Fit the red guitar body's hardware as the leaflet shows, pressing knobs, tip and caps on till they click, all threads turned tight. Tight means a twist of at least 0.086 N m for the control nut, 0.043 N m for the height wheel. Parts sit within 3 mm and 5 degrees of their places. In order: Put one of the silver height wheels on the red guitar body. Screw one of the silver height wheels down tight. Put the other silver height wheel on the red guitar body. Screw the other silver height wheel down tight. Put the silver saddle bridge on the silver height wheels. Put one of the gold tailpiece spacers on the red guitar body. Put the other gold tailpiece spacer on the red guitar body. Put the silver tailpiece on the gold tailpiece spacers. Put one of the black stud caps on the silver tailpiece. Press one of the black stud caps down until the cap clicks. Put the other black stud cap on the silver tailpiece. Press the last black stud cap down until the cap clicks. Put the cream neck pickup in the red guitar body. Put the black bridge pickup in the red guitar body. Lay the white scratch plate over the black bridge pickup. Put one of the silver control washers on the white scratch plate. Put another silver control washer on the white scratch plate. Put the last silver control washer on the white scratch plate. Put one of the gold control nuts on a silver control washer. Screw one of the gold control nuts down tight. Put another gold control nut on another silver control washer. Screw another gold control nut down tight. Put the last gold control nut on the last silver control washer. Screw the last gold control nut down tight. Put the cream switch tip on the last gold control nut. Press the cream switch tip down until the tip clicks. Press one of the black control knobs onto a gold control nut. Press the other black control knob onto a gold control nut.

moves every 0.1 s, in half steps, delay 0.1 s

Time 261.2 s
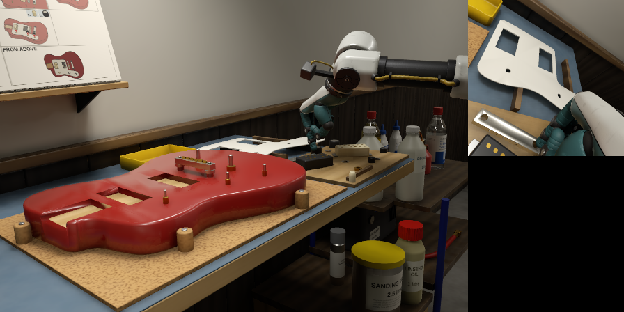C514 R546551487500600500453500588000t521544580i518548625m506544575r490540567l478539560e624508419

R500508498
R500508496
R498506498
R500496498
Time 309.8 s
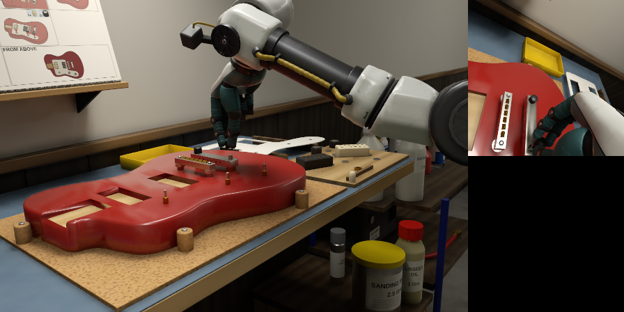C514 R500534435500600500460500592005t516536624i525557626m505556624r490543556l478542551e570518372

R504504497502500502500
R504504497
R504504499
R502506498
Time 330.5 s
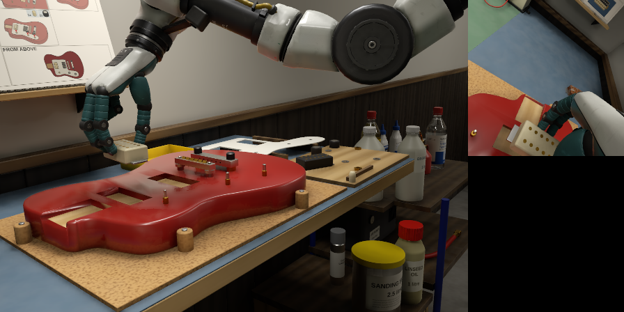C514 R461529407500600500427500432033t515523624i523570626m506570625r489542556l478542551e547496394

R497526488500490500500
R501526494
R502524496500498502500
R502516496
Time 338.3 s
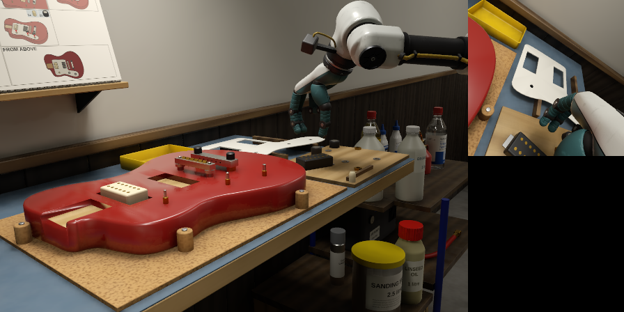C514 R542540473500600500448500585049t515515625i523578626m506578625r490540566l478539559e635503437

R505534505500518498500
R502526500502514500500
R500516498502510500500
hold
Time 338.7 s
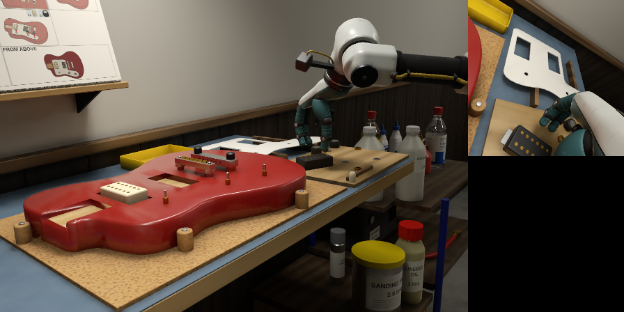C514 R543546474500600500458500591049t515515625i523578626m506578625r490540566l478539559e632510430

R498500498
hold
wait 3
R498498498
R496498500
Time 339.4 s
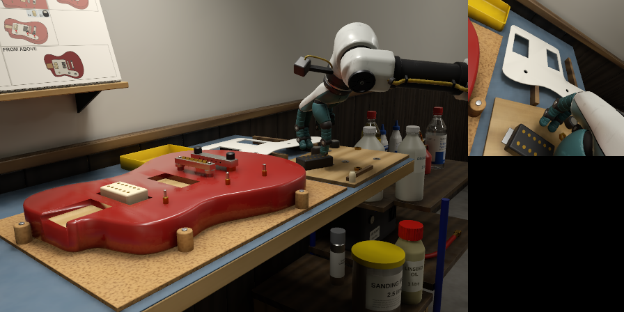C514 R543547474500600500459500591049t515515625i523578626m506578625r490540566l478539559e631510429

hold
hold
hold
hold
R500502496
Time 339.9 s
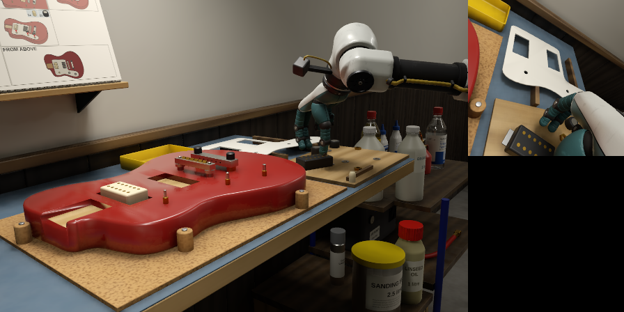C514 R543547474500600500459500591049t515515625i523578626m506578625r490540566l478539559e631511429

R500504496500498500500
R500506496
R500504498500498500500
R498506498
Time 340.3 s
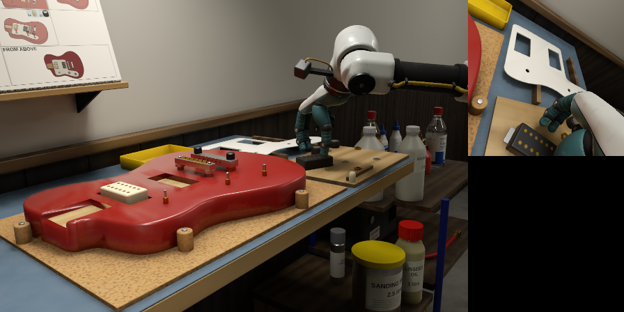C514 R543548474500600500458500591049t515515625i523578626m506578625r490540566l478539559e631511429

R498508498
R498508498
R498508498
R498508498
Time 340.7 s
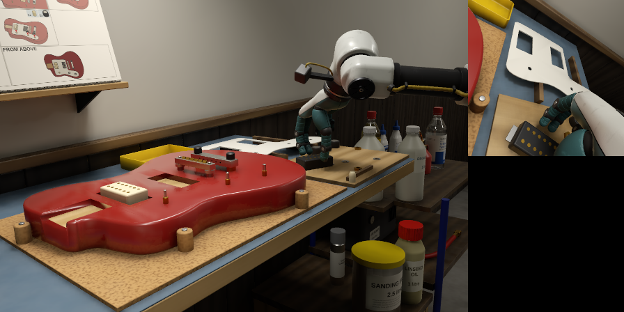C514 R543551474500600500458500591049t515515625i523578626m506578625r490540566l478539559e631512427

R498506498
R500502498
hold
hold
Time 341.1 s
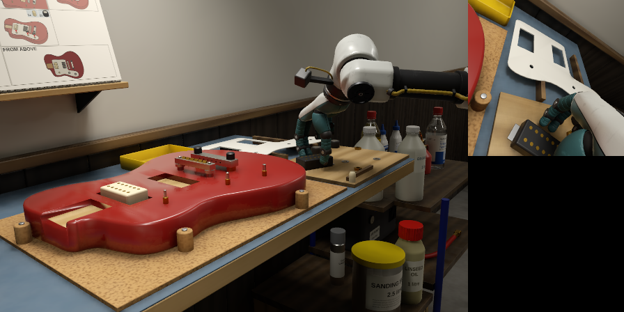C514 R543552474500600500458500591049t515515625i523578626m506578625r490540566l478539559e631513426

Rt500503500i500497500m500497500
R498498498t500506500i500494500m500495500
Rm500495500
Rt500505500i500494500m500495500
Rt500505500i500494500m500495500
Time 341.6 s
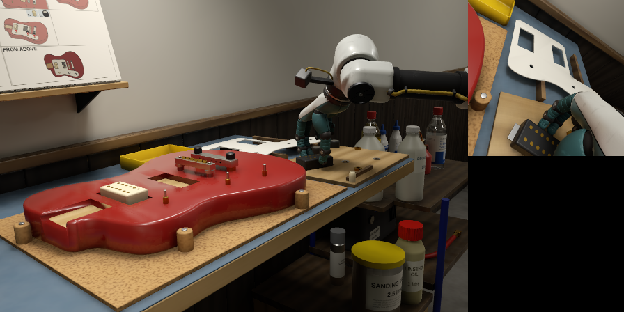C514 R543552474500600500458500591037t515521625i523573626m506573625r490540566l478539559e631513426

Rt500505500i500499500m500495500
Rt500505499i500496499m500498499
Rt501514497i499492498m500495498r500500498l501500498
Rt502521494i499488497m500491496r500500497
Rt502522494m500490497l501501497
Rt502522494i499487497m500489497r500500497
Rr500500497l501500498
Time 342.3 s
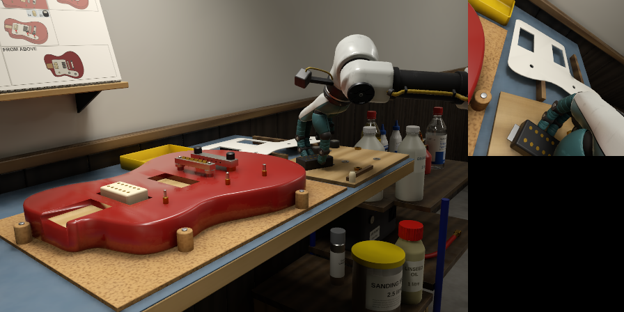C514 R543552473500600500458500591033t515523624i524571626m507571625r490540563l479540556e631513426

Rl500500498
Rt502522494r500500497l500500498
R498494498
R498486498r500501497l500501498
R498476498
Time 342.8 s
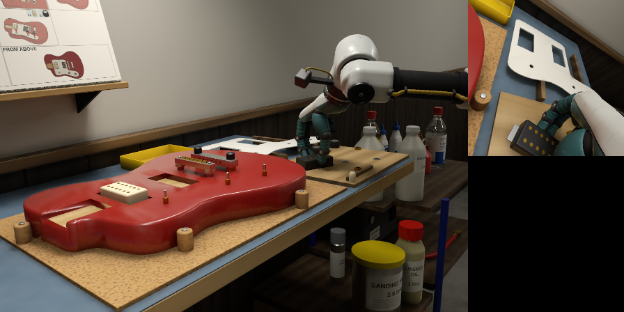C514 R543552473500600500458500591033t515523625i524570626m507571625r490540559l479540553e631512427

R498464498
R498456498500498500500m499489496r500501498l500501499
R498458498500492500500
R496464498500486500500
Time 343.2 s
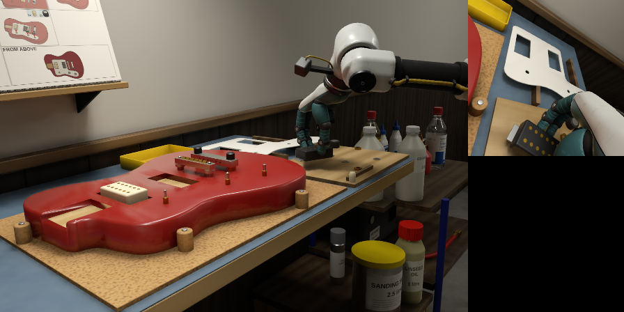C514 R543545473500600500457499590033t515523625i524570626m507571625r490541557l478541552e632508432

R493462493500480500500r500502499
R489458489500476500500
R484458486498474500500
R478462483498472500500
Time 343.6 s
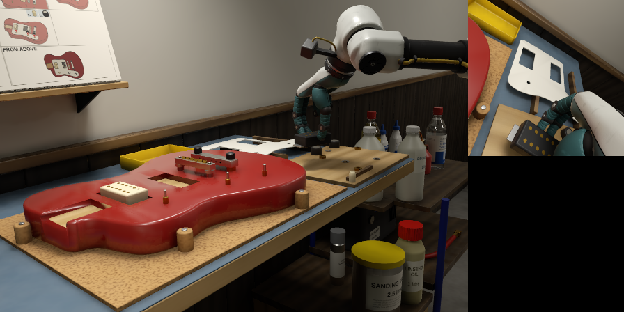C514 R542538472500600500444499583033t515523625i524570626m506570625r490543556l478542551e636497441

R472466478500472500500
R469468474500472500500
R463470471500470500500
R458474467500468500500
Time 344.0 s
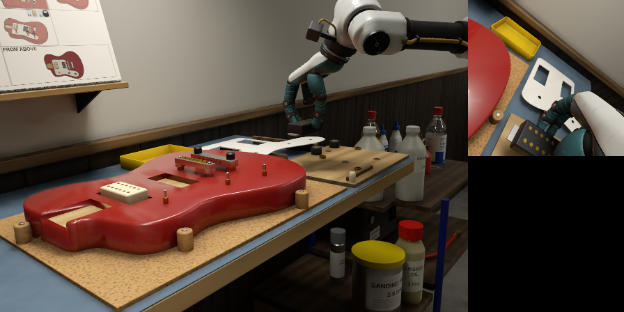C514 R537532469500600500431500572033t515523625i524570626m506570625r490543556l478542551e635493444

R452478464500464500500
R450480462500462500500
R449484459500462500500
R447486457500460500500
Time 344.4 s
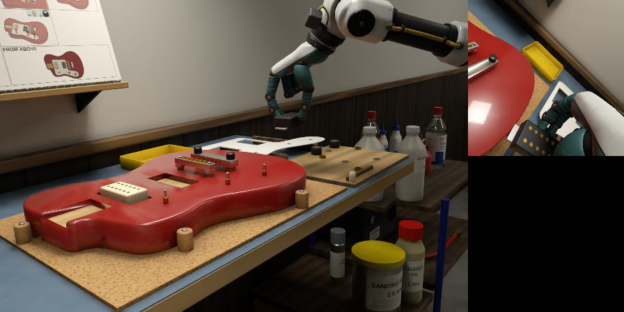C514 R527527461500600500413500550033t515523625i524570626m506570625r490543556l478542551e623505438

R445488457500460500500
R445490457500460500500
R445494455500458502500
R445496455500458502500
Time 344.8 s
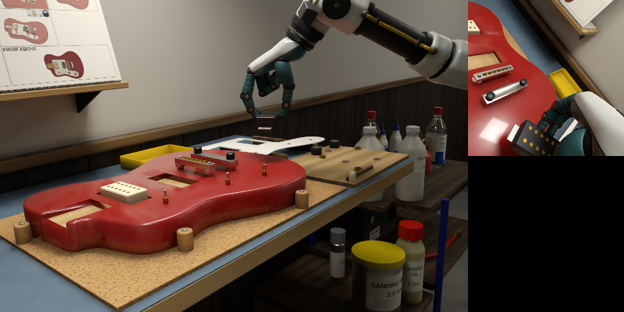C514 R516526453500600500403500523033t515523625i524570626m506570625r490543556l478542551e607513430

R447496457500460500500
R447494457500460500500t503523494
R447496457500460500500
R447496457500460500500
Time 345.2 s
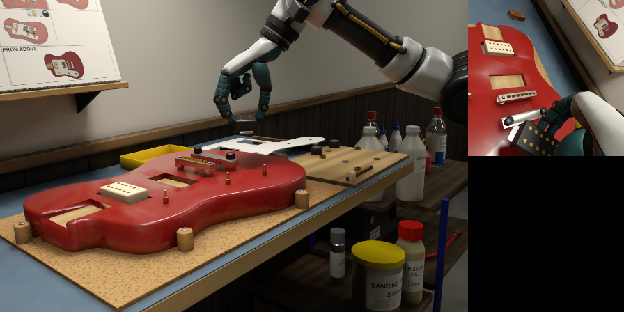C514 R504526445500600500400500493033t515523625i524570626m506570625r490543556l478542551e592515422

R447498455500460500500
R447498455502460502500
R449500457502460502500
R449500457500460500500
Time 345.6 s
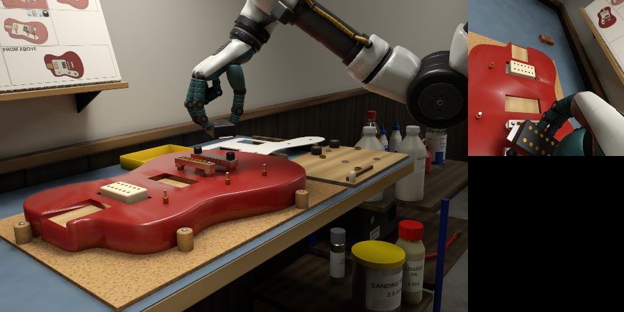C514 R493526436500600500406500465033t516523625i524570626m506570625r490543556l478542551e577513415

R449502455500460500500
R449504457500460500500
R453506460500462500500
R460508465500466502500
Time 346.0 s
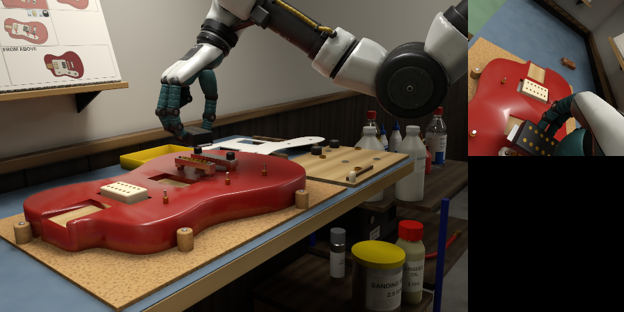C514 R482528428500600500420500440033t516523625i524570626m506570625r490543556l478542551e563506409

R469512472500472502500
R480516481500480502500
R491520489500488500500
R499522494500494500500
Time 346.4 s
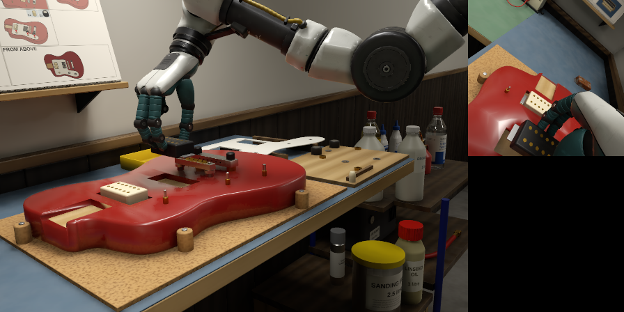C514 R476532423500600500432500426033t516523625i524570626m506570625r490543556l478542551e557503407

R500520496
R500516498
R502508498
R502500496502500500500
